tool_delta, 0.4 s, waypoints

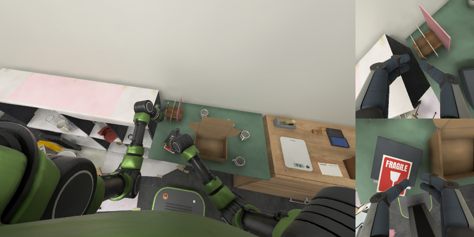R 11 856 320, 24 93 27, 96 -18 -22, 20, tips 0 -19 146, 12 18 146, -12 18 146. L -104 790 524, 9 73 68, 62 50 -61, 20, tips 0 19 145, 12 -18 146, -12 -18 146. Base. Camera 984, 0 86 51, 100 0 0

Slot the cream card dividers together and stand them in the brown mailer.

R499501500500500500501t500501499i500501500m500501500 L501501499500500500501t500500500i500500500m500500500 B544539489
